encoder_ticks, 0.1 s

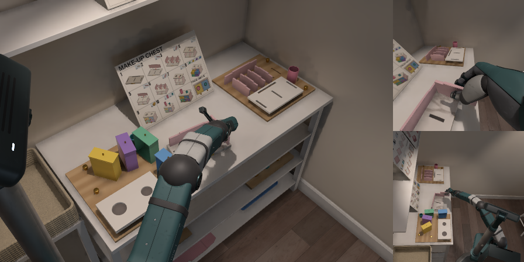R joints -51 60 65 7 58, 530 645 947, -16 62 -77, 99 15 -8, 3, tips 15 38 124, 22 56 125, 5 56 125. Torso joints 653. Base. Camera 110 -263 1980, 24 65 -73, 94 -34 0
1465,2726,2783,2133,2703,3,15,38,124,22,56,125,5,56,125,653,0,0,2048

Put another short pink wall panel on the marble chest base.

1465,2728,2780,2135,2703,0,16,51,120,21,45,121,4,52,123,653,-14,0,2043
